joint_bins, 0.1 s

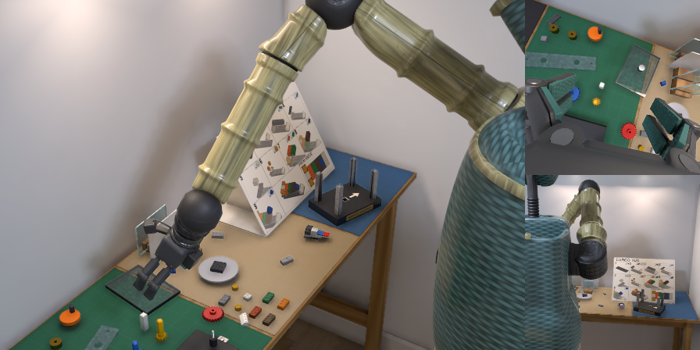R joints 124 -7 39 102 83 36 -71, 746 162 150, 47 4 -88, 4 -100 -2, 112. Torso joints 703. Base. Camera -68 1049 1116, 45 -73 -52, -85 -53 0

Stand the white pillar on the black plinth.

127 128 131 127 128 132 125 255 128 128 128 128
